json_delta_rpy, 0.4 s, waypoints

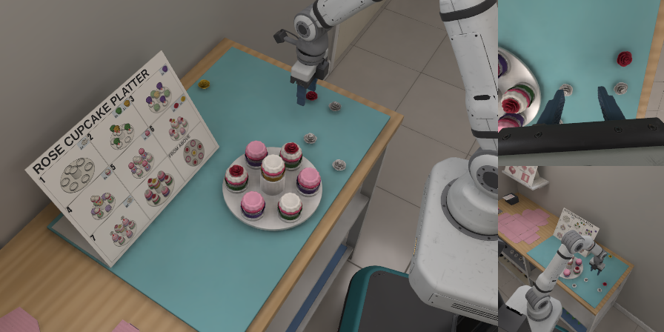R 506 -214 130, -1 0 -100, -20 -98 0, 50. Camera 325 736 1096, 20 -56 -80, -95 -32 -1

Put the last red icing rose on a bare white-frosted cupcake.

{"arm": {"position": {"x": 3.4, "y": -104.3, "z": -49.0}, "rotation": {"roll": -0.3, "pitch": 0.0, "yaw": 0.0}}}
